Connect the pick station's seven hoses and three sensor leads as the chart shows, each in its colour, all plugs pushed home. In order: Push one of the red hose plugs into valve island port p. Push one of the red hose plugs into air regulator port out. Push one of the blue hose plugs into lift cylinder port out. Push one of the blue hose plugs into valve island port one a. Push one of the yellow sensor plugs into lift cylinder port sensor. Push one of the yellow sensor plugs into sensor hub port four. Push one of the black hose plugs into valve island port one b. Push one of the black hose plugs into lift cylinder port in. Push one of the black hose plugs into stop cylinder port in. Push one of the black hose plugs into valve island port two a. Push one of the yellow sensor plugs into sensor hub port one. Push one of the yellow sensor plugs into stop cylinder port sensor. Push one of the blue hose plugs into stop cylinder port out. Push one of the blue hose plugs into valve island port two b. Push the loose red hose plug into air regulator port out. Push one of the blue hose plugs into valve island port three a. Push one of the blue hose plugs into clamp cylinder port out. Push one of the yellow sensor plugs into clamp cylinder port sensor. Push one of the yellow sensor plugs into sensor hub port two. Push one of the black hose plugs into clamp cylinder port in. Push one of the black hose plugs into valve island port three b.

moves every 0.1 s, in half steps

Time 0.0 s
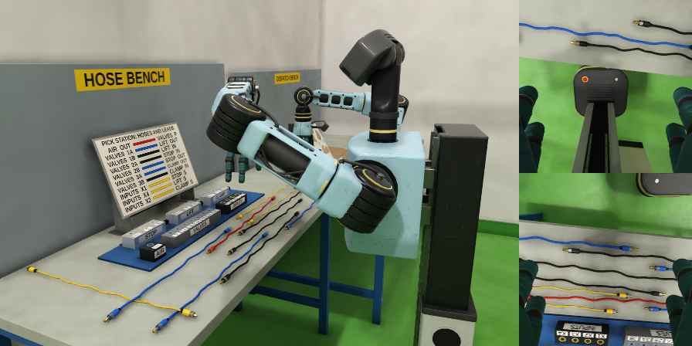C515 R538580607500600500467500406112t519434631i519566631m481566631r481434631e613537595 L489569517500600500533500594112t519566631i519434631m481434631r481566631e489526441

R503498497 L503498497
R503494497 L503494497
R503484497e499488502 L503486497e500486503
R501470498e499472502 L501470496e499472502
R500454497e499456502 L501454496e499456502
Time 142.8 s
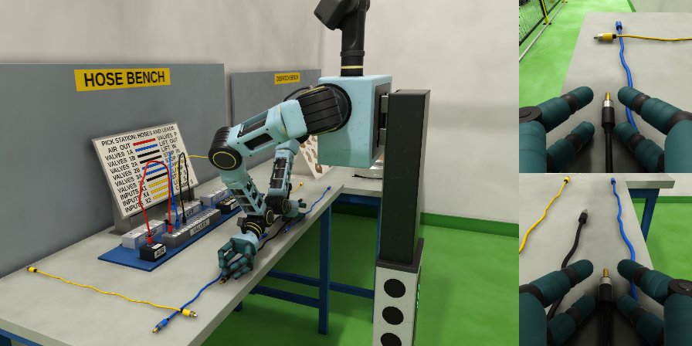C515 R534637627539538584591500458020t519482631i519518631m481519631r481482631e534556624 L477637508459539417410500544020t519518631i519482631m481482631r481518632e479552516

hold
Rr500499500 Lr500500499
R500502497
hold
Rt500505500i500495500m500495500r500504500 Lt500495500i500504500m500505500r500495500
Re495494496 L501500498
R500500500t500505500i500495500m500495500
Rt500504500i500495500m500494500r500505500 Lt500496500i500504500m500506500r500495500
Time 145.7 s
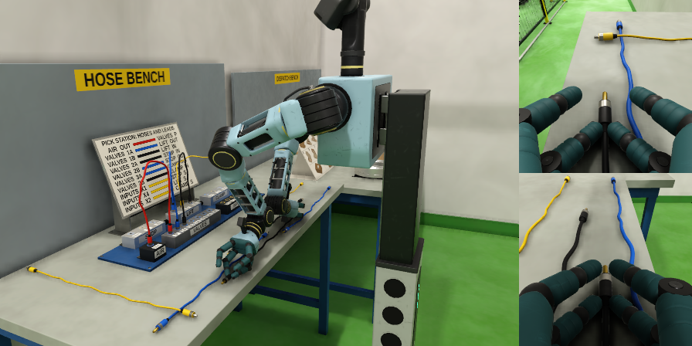C515 R533637627539539584591500458005t519489631i519511631m481511631r481489631e533555623 L477637508460539417410500544040t519528631i519472631m481490631r481509631e479552516

Rm500488496r500512497
Ri500510500m500485494r500513496
Ri500511500m500483493r500515495
Ri500509500m500483492r500517493
Rr500517492
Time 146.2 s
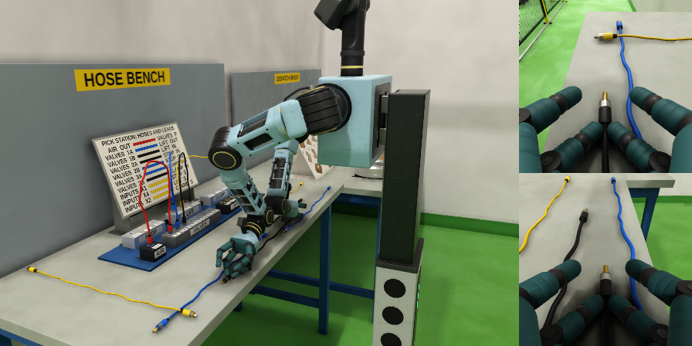C515 R533637627539539584591500458038t519472631i519526631m481510632r481491632e533555623 L477637508460539417410500544040t519528631i519472631m481490631r481509631e479552516

Rr500517492
hold
hold
R503496503491500505500 L498496496509500495500
R505492504478500511500 L498492493522500489500e468470461
R506484508463500516500 L496484489535498482500e450454425
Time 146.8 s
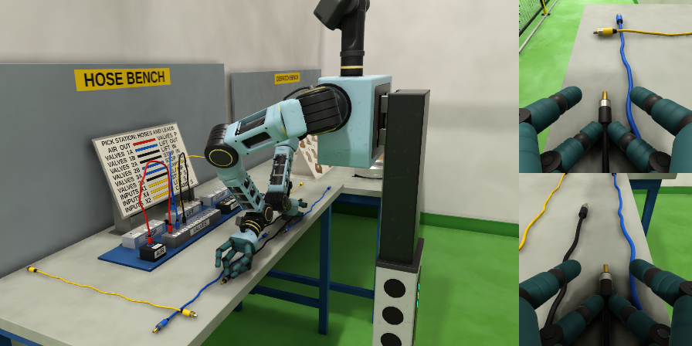C515 R533636627537546580591500458040t519472631i519528631m481510632r481491632e533553626 L477636507461547421410500544040t519528631i519472631m481490631r481509631e477550514

R507476511454500522500 L497478487546498478500e444448389
R507474511448500522500e565434603 L496474486552498475500e450452363
R508472509446502525500e594450609 L496472486554500475500e466460343
R508470509446502525500e624464607 L496468489556500473500e484466331
R507462511444502527500e641468596 L498462490557498475500e506470323
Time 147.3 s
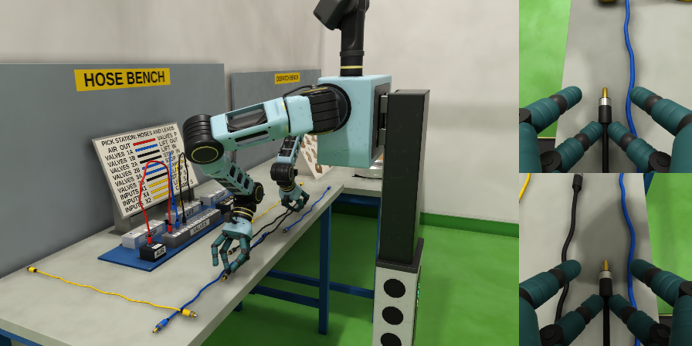C515 R534632629526579555591500458040t519472631i519528631m481510632r481491632e548541647 L476632506474579445410501544040t519528631i519472631m481490631r481509631e467540485

R504456508446500525500e645462578 L498456493557498475500e523470327
R502452504446500525500e641456559 L498452496556498476500e537464342
R498452496446500525500 L502452501554500475500
R496456489444502527500 L505456509554500475500
R493464484447502526500 L509464515554500475500
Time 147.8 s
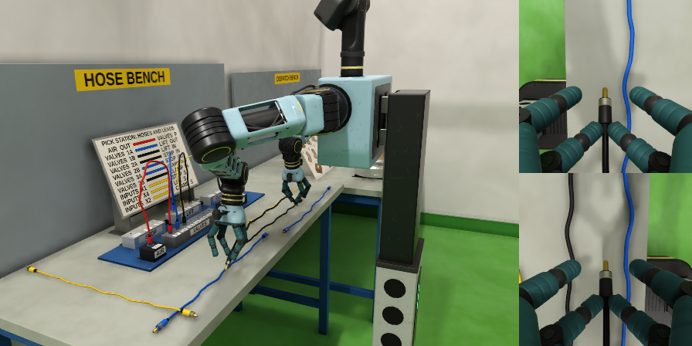C515 R534622627509598518590500457040t519472631i519528631m481510632r481491632e579533659 L477622507492598482410500543040t519528631i519472631m481490631r481509631e475533452

R492474481448500525500 L510474519553500476500
R492484481458500520500 L509482520545500480500
R493490484466500516500 L507490516534500484500
R495496491 L505496509520500491500
R498498496491500505500 L502498504
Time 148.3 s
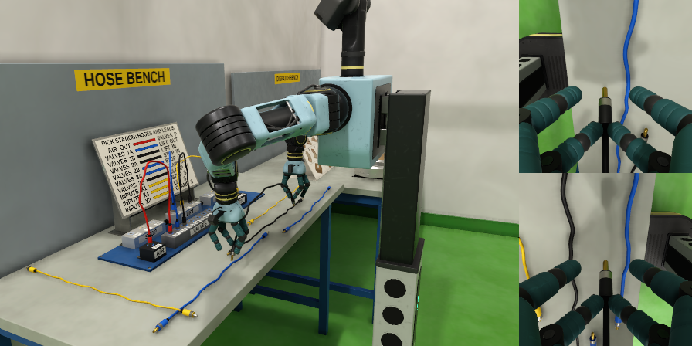C515 R532619623496600492590500457040t519472631i519528631m481510632r481491632e594531659 L478620511504600509410500543040t519528631i519472631m481490631r481509631e484531438

hold
hold
hold
hold
R501500498
B503503500
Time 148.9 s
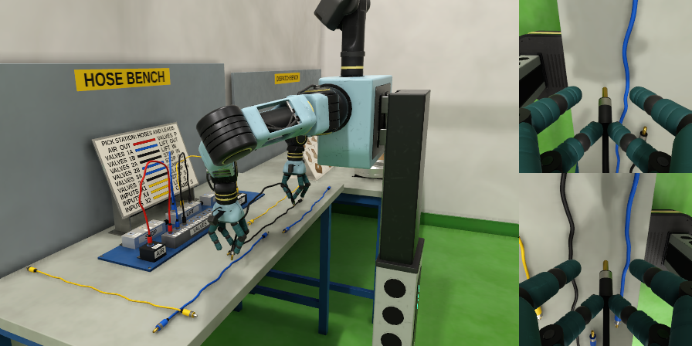C515 R532619623496600492590500457040t519472631i519528631m481510632r481491632e595531659 L478619511504599510410500543040t519528631i519472631m481490631r481509631e485531438

B513510500
B526520501
B537528501
B541531501
B539529501
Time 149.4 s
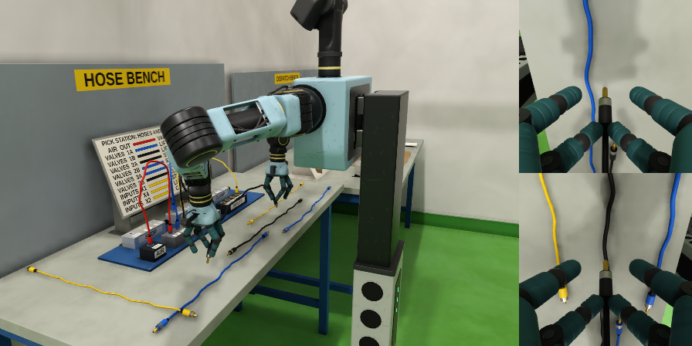C515 R511620619496600492591500458040t519472631i519528631m481510632r481491632e577531656 L458620507504599510410500543040t519528631i519472631m481490631r481509631e469531434

B530522501
B516512500
hold
hold
hold
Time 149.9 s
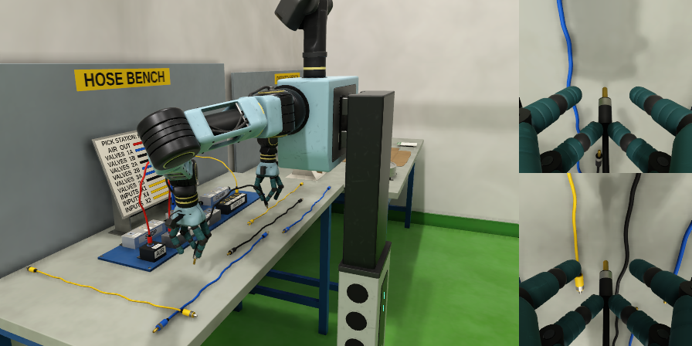C515 R506619618496600492591501458040t519472631i519528631m481510632r481491632e569531654 L453619506504599510410499543040t519528631i519472631m481490631r481509631e459531432

hold
hold
hold
hold
hold
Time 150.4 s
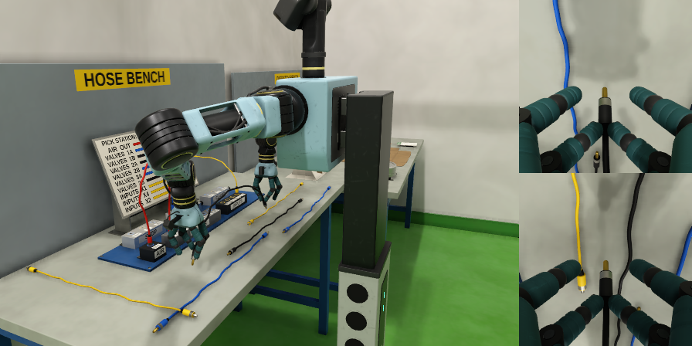C515 R505619618496600492591500458040t519472631i519528631m481510632r481491632e568531654 L452620505504599510410500543040t519528631i519472631m481490631r481509631e459531432

hold
hold
hold
hold
hold
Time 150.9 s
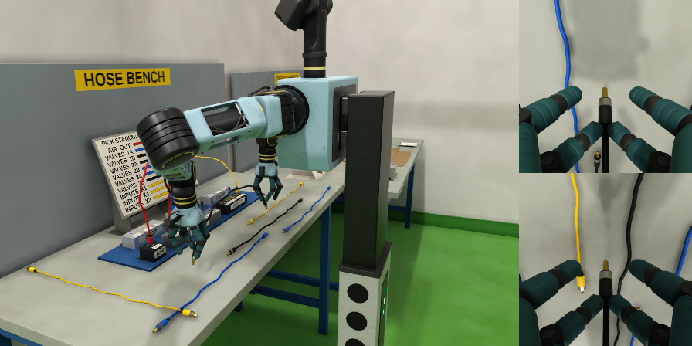C515 R505620618496600492591500458040t519472631i519528631m481510632r481491632e568531654 L452620506504599510410500543040t519528631i519472631m481490631r481509631e459531432

hold
hold
R491482498501502498500 L498488509503498500500
R478460498504504498500 L490476518506496499500
R458432497508508496500 L466458526510494498500
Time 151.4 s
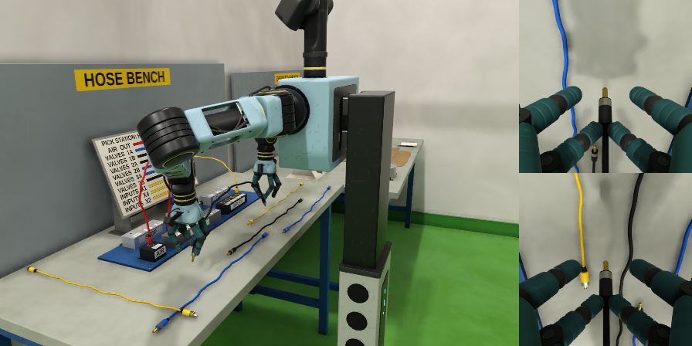C515 R503616618497600493590500456040t519472631i519528631m481510632r481491632e567530654 L451617508504599511409499541040t519528631i519472631m481490631r481509631e459531432

R446412497514510493500 L437446529514494493500
R439400496519514487500 L402436531516496490500
R436396496524514483500 L380432533519496490500
R439400499525514482500e400456490 L367436539519496490500
R442406504527514483500e399452481 L365442544516494490500e454488556
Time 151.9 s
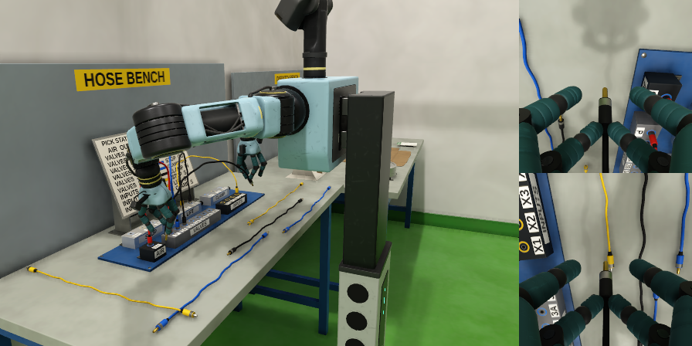C515 R490595618507599508585499448040t519472631i519528631m481510632r481491632e551524654 L428604515511597523408502538040t519528631i519472631m481490631r481509631e455528436

R448410509527512483500 L368452557516492490500e445488576
R453416513525512482500 L372460571514490493500
R458424520524510483500 L381474588512486495500
R461428525521510484500 L392484603508484496500
R466436529520508485500 L409500620504480498500
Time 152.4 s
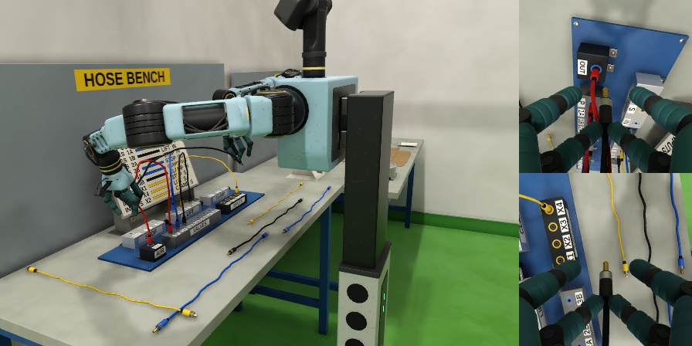C515 R480577622520595524580498440040t519472631i519528631m481510632r481491632e535515649 L401597533516593533405506531040t519528631i519472631m481490631r481509631e444528456

R471442533519508487500 L430512632502478501500e467518654
R476452535517506488500e465470476 L456528642499476504500
R481458536515506491500e473460476 L476540646498478506500
R486468533514504493500e478462477 L503554645496480507500
R489472530512504495500e481462476 L523562638495482509500
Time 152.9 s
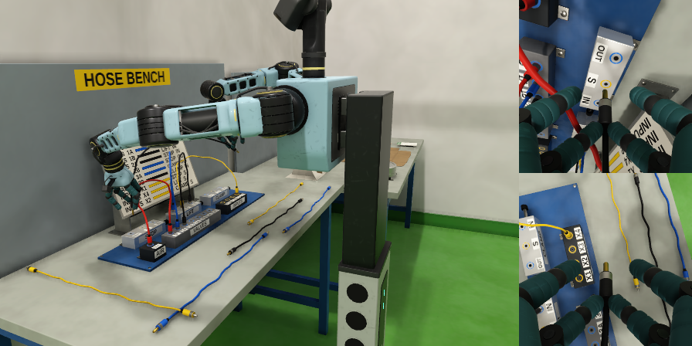C515 R475568630529590533577498436040t519472631i519528631m481510632r481491632e528508644 L394605564511594534401505516040t519528631i519472631m481490631r481509631e441533489

R492480525511504493500e482474480 L540566621494486511500
R496486517509504495500 L548562599494490511500
R497492510 L545552571495494509500
R499494504506500499500 L539540547
L525524523
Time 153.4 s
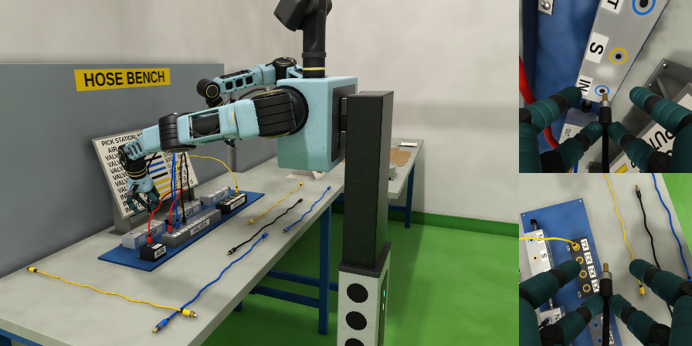C515 R473566634533587537576500435040t519472631i519528631m481510632r481491632e526504642 L402616582504595531401501510040t519528631i519472631m481490631r481509631e448540509

R501498498
hold
hold
L503498497499500502500
hold
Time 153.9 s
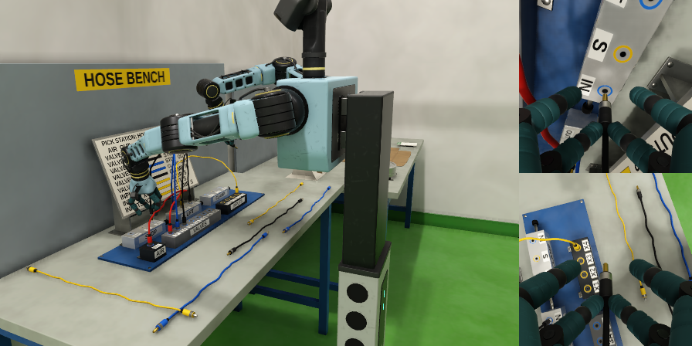C515 R473566634532587538576500435040t519472631i519528631m481510632r481491632e525504642 L402617583503595530401500510040t519528631i519472631m481490631r481509631e449541510

hold
hold
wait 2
L505498497
R501498496 L507496495
hold
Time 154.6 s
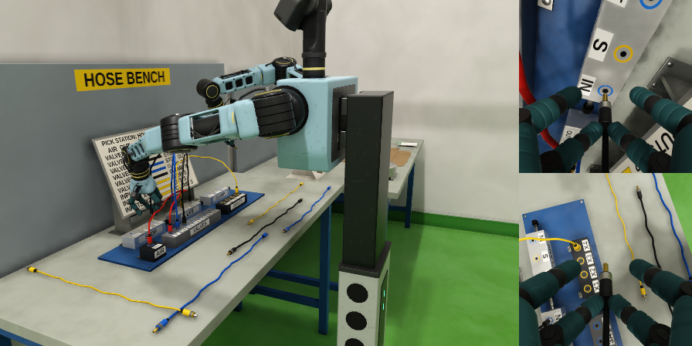C515 R473566634532587538576500435040t519472631i519528631m481510632r481491632e525504642 L402617583503595530401500511040t519528631i519472631m481490631r481509631e448541510

hold
hold
hold
L504504498
L504510498
L504512501
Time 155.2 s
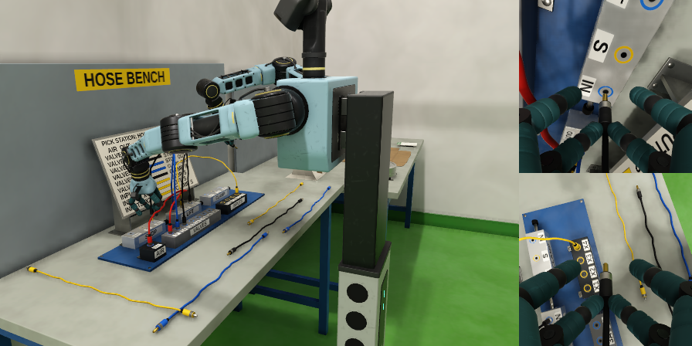C515 R473566633532587538576500435040t519472631i519528631m481510632r481491632e525504642 L402618583503595530401500511040t519528631i519472631m481490631r481509631e449542510

L504510501
L505506504
L505504504
L503504503
L504504501
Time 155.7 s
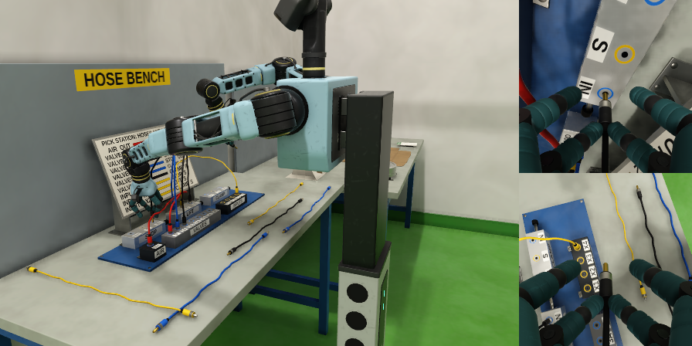C515 R473566633532587538576500435040t519472631i519528631m481510632r481491632e525504642 L402620584504595530401500511040t519528631i519472631m481490631r481509631e451544514

L504504498
L505504497
hold
hold
hold
